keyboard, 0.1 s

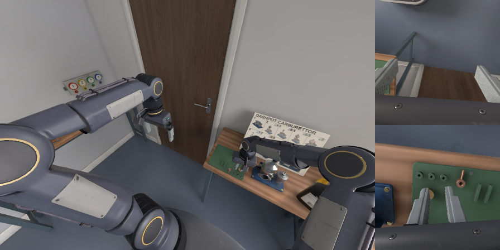R 300 680 364, 1 100 0, -95 1 32, 22. L -123 403 377, 0 100 0, -90 0 44, 110. Base. Camera 741, 0 68 73, 100 0 0

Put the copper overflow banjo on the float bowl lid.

R> a8 f8 w6 q2
